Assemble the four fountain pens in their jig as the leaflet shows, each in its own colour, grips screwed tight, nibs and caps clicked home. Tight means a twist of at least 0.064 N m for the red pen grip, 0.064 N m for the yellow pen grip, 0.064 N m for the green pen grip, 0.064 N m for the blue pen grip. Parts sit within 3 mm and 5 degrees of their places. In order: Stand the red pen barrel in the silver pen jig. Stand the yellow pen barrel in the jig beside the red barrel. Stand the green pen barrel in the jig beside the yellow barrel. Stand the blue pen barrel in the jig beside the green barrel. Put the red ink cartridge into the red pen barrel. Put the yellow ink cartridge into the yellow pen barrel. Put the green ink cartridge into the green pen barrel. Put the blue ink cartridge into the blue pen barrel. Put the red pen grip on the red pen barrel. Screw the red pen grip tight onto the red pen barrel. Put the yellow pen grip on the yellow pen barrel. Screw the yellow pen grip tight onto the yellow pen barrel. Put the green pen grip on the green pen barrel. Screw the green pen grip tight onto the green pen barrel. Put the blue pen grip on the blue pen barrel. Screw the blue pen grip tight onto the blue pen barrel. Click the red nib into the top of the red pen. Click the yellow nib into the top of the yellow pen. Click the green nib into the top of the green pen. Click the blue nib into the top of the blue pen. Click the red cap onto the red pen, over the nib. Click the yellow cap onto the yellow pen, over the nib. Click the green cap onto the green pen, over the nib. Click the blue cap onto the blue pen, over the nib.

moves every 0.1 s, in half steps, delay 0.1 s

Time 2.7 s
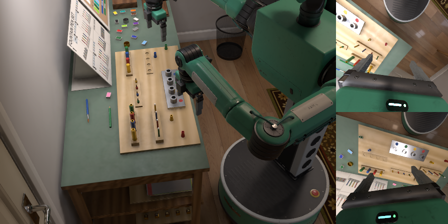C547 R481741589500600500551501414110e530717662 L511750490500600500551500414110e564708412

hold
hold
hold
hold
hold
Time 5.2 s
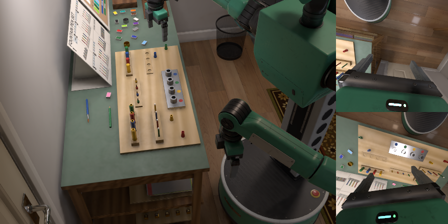C547 R481741589499600500551501414110e531717662 L537750425499600501511501401110e614714374

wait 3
L504498499
hold
L504496499
hold
L504498499
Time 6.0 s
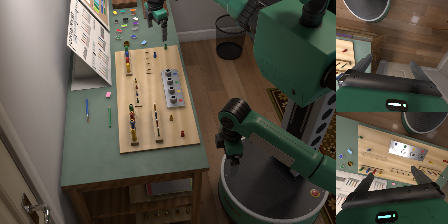C547 R481741589499600500551501414110e531717662 L537749425499600500510500401110e614714374

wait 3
R502500501500502500500
hold
R503502503498504499500
R503504503498506499500
R501506504498506499500
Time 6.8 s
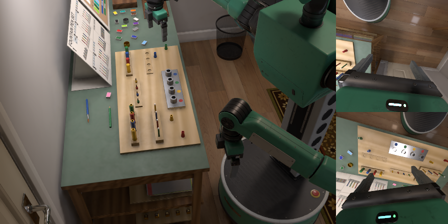C547 R481741589500600499549500413110e531717662 L537749425499600500510500401110e614714374

R501506504498506499500
R502508506498508499500e504514499
R504510505498510499500e502520499 Le498494499
R501510504495510497500e505518503
R501512502495510497500e505516503
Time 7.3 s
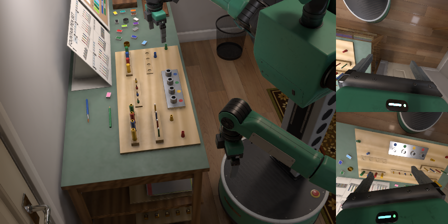C547 R481744591501600497543497410110e533721663 L537749425499600500510500401110e614713374

R502516501495510495500e504520501
R502518499495510495500e504522501
R501518498493510496500e501522498
R502522493493510496500e501526498
R501522489492510494500e496528493
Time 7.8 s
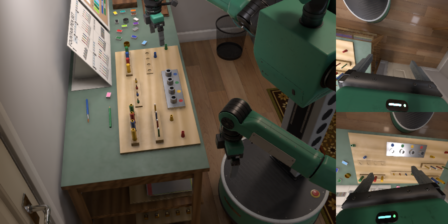C547 R480749591505599491534490406110e534727663 L537749425499600500510500401110e614713374

R501522487492510494500e493526490
R501524483492510494500e493532490
R502524477492510494500e490532486
R501524473492508494500e487532485
R499524469491506492500e484532482
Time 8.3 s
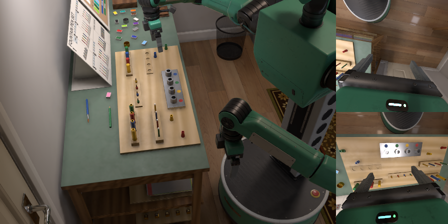C547 R480756586510598483524481405110e533736661 L537749425499600500510500401110e614713374

R500526463491506492500e481534478
R500522456492506494500e478532475
R500522450492504494500e476532474
R501518446494502493500e468526468
R502516441494502493500e467530464
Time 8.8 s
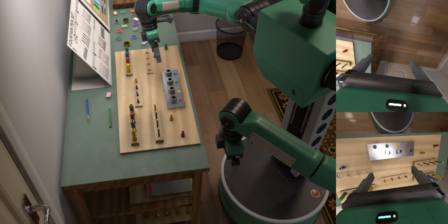C547 R479763576516596476518473405110e528744655 L537749425499600500510500401110e614713374

R501512437494500493500
R502510435495498495500
R504506432497498497500e458516456
R505504430497498497500e458510454
R503500430499496496500e455506453
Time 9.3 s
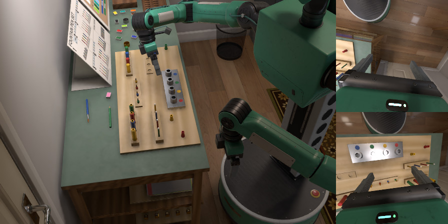C547 R479767559521594473517469406110e518750644 L537749425499600500510500401110e614713374

R501496431e455500451
R499494432500498500500e455494451
R498494434502498499500e455486453
R497494438504500501500e458484454
R496492443505500503500e460478453
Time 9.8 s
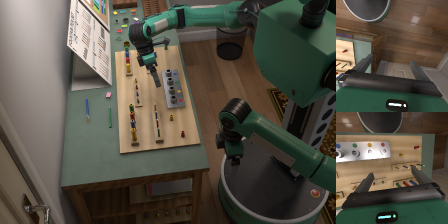C547 R478766541524594475519470406110e507749632 L537749425499600500510500401110e614713374

R495490445505500503500e460472455
R494488450505500505500e460464455
R495488454507500504500e465468458
R494488458508502506500e468462459
R493488462508502506500e471460463
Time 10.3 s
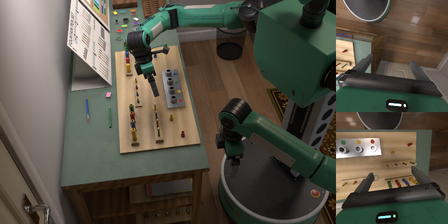C547 R476764527521596481519477405110e497741621 L537749425499600500510500401110e614713374

R492486465509502508500e473460464
R491486469509504508500e476458467
R490486474509504508500e479456471
R490484480509504508500e483456476
R489484482509504510500e484458473 L502498501
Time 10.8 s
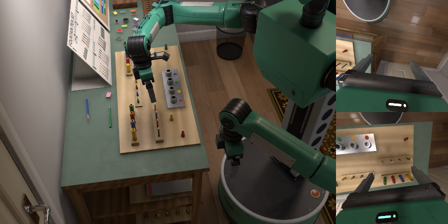C547 R473761519514598488517486403110e490730612 L537749425499600500510500401110e614713374

R489486484507504510500e487460475
R488486487507504509500e489464476
R489486491507504509500e491462482
R490486495507504509500e493466483
R491488496506504507500e494470485
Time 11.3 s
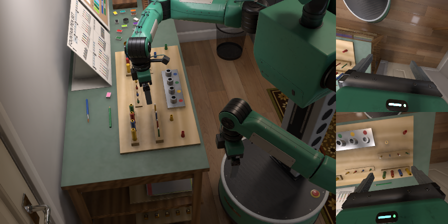C547 R470758515506600495515494401110e487719607 L538750425499600500510500401110e614713374

R491486496504504507500e494472485 L502496501500500500500
R491492498504504507500e497482488
R491488498504504505500e497478488 Le500496500
R496494499503502503500e498486492
R498494499503502503500e498492492 L502498499
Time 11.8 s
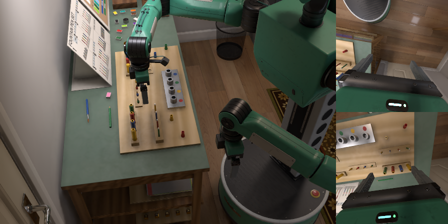C547 R467756514501600499511499401110e486712605 L538749425500600500510500401110e614712374

R498494501e498494494
Re499498496
R502498501
hold
hold
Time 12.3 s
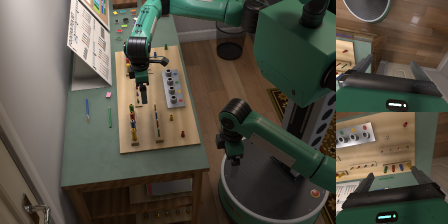C547 R466755514500600500510500401110e486711604 L538749425500600500510500401110e614713374

hold
hold
hold
R504496501
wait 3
R490518501500500500460
R477540498500500500460
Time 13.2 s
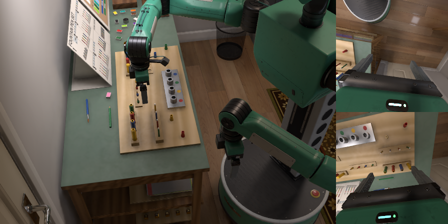C547 R467755514500600500511500401110e486711604 L538749425500600500510500401110e614713374

R466562497500500500460
R460572497498500501460
R456576500498502501460e496524485
R458572499500502500480e497524482
R468560499e498524484 Le499502502
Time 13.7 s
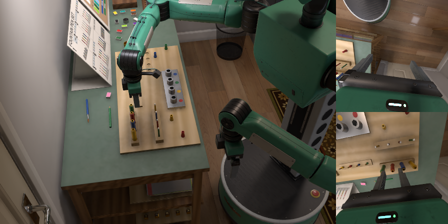C547 R457771514500600500510500401029e485717602 L537749425500600500510500401110e614713374

R481548499
R492528500
hold
hold
hold
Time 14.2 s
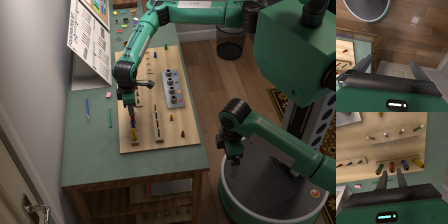C547 R452782513500600500510500400027e485721600 L537749425500600500510500401110e614713374

R502520499
R502540499
R502538501
R501522502
R502508501 L502498501
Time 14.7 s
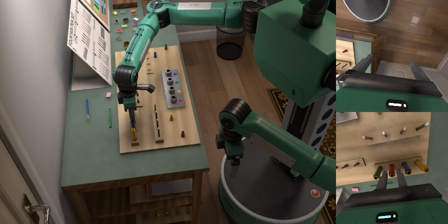C547 R452788513500600500510500400027e485724600 L537749425500600500510500401110e614713374

hold
hold
hold
R502498499498502501482
hold
hold
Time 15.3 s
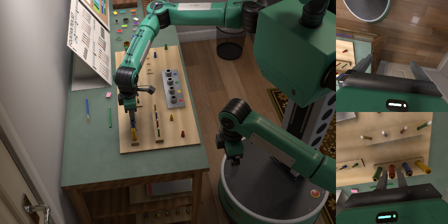C547 R452789513500600499509499400027e485724600 L537749425500600500510500401110e614713374

hold
R501484502
R501458502
R507430504
R517414510e501464510
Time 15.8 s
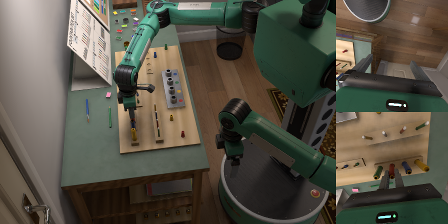C547 R452786514500600499509499400015e485723600 L537749425500600500510500401110e614713374

R531412520e502460520
R551418533502498499500
R567436545
R576450553
R584472559
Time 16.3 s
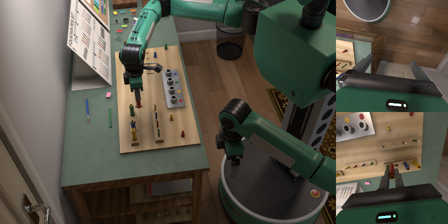C547 R462765520499600499510499400015e488714609 L537749425500600500510500401110e614713374

R588488562
R590502561e531500566
R590512560e535502563
R585528557e535506558
R577550551e534516553
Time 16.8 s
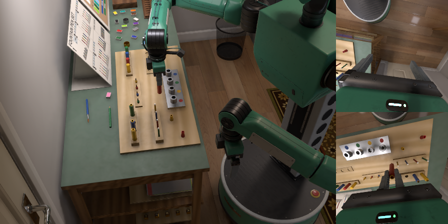C547 R484762535499600499510500400015e496714627 L537749425500600500510500401110e614713374

R559562539e526516538
R533566522
R512548507
R504522501
hold
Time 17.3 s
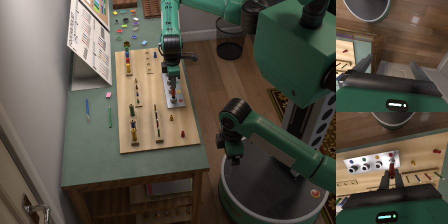C547 R496777543500600500510500400015e502718636 L537749425500600500510500401110e614714374

hold
hold
R502502501498500501500
R502506501498502501500
R502510501
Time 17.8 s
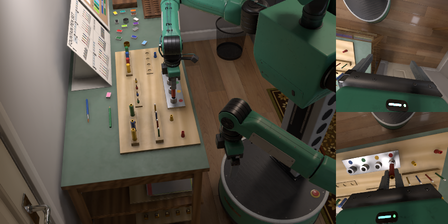C547 R496778544500600499510500400015e502718636 L537749425500600500510500401110e614713374

R502512499
R502520499
R502526501
R502526501
R502520501
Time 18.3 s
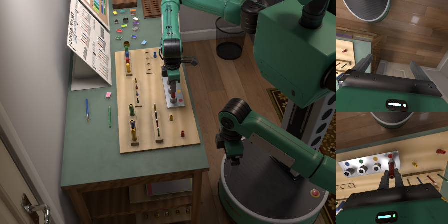C547 R496783544500600499509499400015e502720636 L537749425500600500510500401110e614713374

R502512499
hold
hold
R502500501500500500512
hold
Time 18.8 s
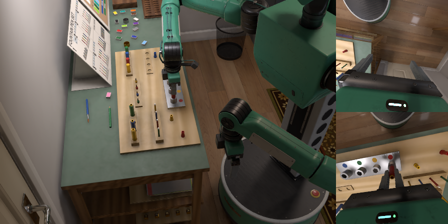C547 R496786544500600499509499400015e502721636 L537749425500600500510500401110e614713374

hold
R502498499
R502492499
R502464499
R502434499
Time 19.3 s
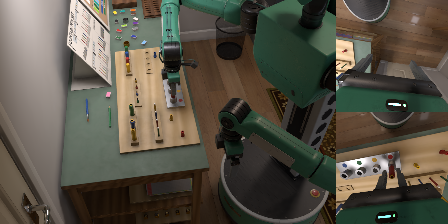C547 R496785544500600499509499400027e502721636 L537749425500600500510500401110e614714374

R498412494
R492410486
R469436459
R449470431e452488426
R437492416e447494409
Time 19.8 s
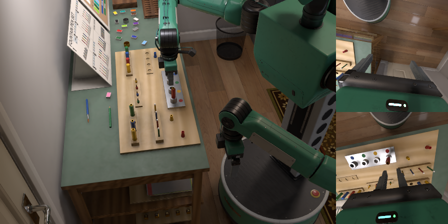C547 R491766538500600499509499400027e499716633 L538749425500600500510500401110e614713374

R434500415e451496410
R436504414
R436504414
R436506414
R434508415
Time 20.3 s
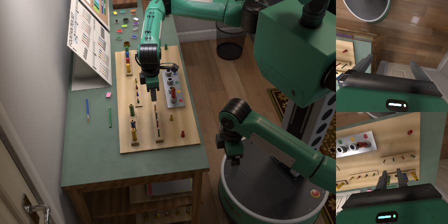C547 R474767516501600499509499400027e488715610 L537749425500600500510500401110e614713374

R434510415
R436512416e481498404
R441526423
R450542435
R471558463501498502500
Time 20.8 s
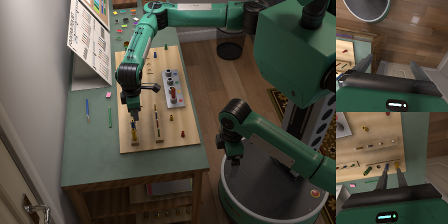C547 R457771494501600499509499400027e482716586 L537749425500600500510500401110e614714374

R490560488
R501542502499500502500
hold
R501500502
hold
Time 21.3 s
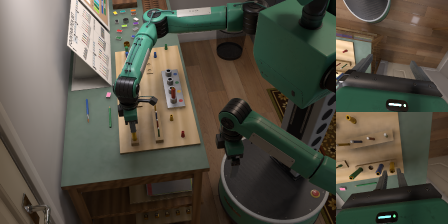C547 R454781491500600499509499400027e482722580 L537749425500600500510500401110e614713374

hold
hold
R501522502
R501542502
R502540499
R502524499
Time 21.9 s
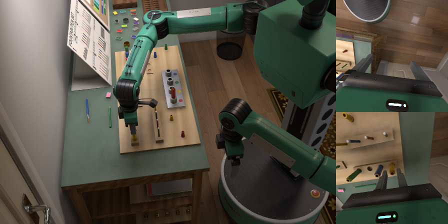C547 R454786491500600499509499400027e482724580 L538749425500600500510500401110e614714374

hold
R502502501
hold
hold
R502498501500500500482
hold
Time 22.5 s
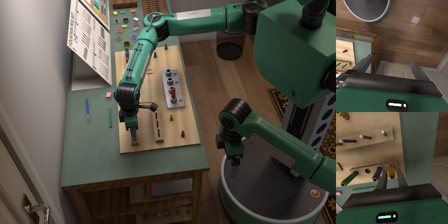C547 R454789491500600499509499400027e482726579 L537749425500600500510500401110e614714374

hold
hold
R501494502
R501470502
R502444501
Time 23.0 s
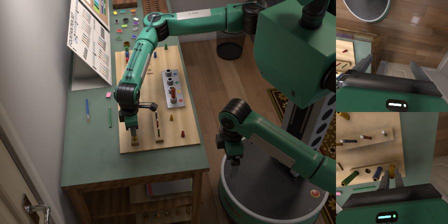C547 R454789491500600500509500400015e482726580 L537749425500600500510500401110e614714374

R509422510e497466505
R515414523e499460519
R529426550e502468549 Le496504499
R542446575e506476573
R550460586
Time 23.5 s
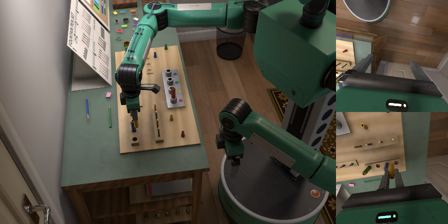C547 R458770498499600499509499400015e482717586 L538749425500600500510501401110e614713374

R552458587
R554466588
R555474590502500499500
R556484592
R556494592e538498589
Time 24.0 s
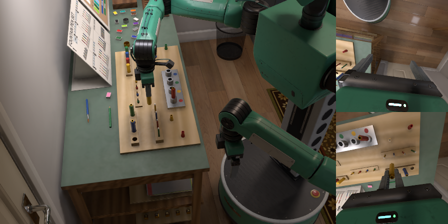C547 R472762521499600499509499400015e488714610 L537749425500600500510500401110e614714374

R556502592e544498587
R555508590e548504586
R554518588e555506584
R554526587
R553538585
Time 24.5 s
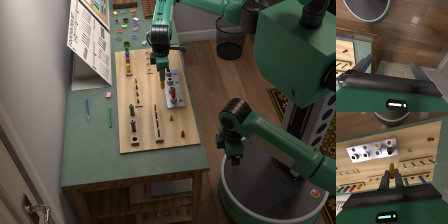C547 R486764545499600499509499400015e500715634 L537749425500600500510500401110e614714374

R547544578
R531552551
R515554523
R505536505
hold
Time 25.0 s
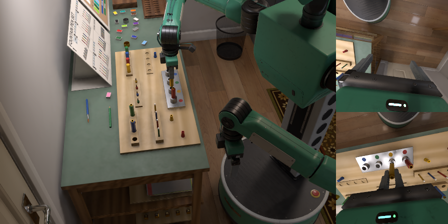C547 R494777559499600500509500400015e514717649 L537749425500600500510500401110e614714374

hold
hold
hold
R502502499
R500506500
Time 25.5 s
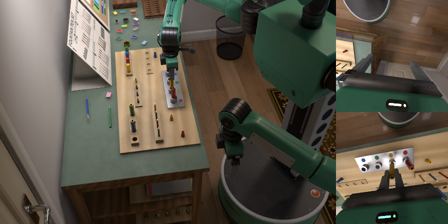C547 R494778559499600500509500400015e514717649 L537749425500600500510500401110e614714374

R502508499
R502512499
R502520499
R502526499
R502526499
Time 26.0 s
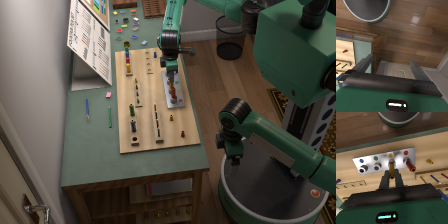C547 R494782559499600500509500400015e514718649 L537749425500600500510500401110e614714374

R502520499
R502510501
hold
hold
hold
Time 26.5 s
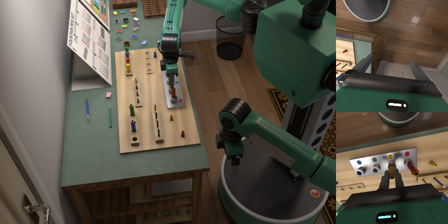C547 R494786559499600500509500400015e513719649 L537749425500600500510500401110e614714374

R502498499500500500512
hold
hold
hold
R502480499
R502450499
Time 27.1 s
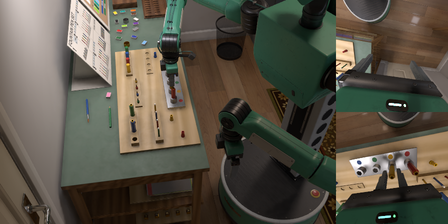C547 R494786559499600500509500400027e513719649 L537749425500600500510500401110e614714374

R499422498
R496408495
R477420479
R448454457e450488450 Le499502502
R424482439e435494431
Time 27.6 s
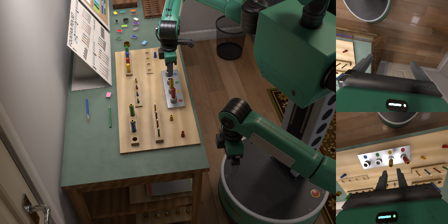C547 R492768557499600499509500400027e512716647 L538749425500600500510500401110e614714374

R416496432e437498424
R419504434e443504425
R419506434e446502422
R419508434e452502420 Le502494499
R419508434
